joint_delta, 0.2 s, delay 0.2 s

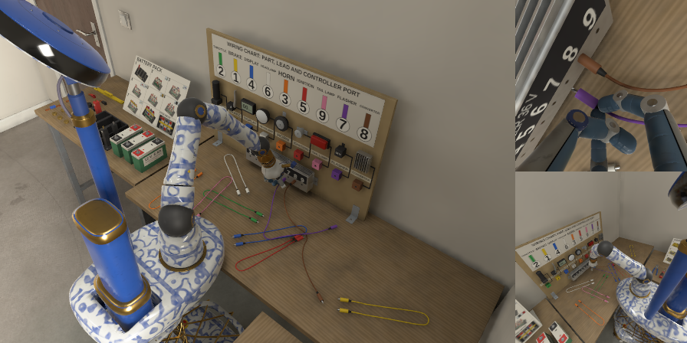R joints -38 44 -42 110 49 21 142, 589 7 62, 36 -15 -92, -93 -9 -35, 14, tips 0 29 102, 8 0 134, -8 0 133. Torso joints 525. Base. Camera -415 -755 1236, 56 50 -66, 67 -74 1

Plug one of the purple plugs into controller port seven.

R480565440411454632588496t500500500i487499491m514498491 B500500500
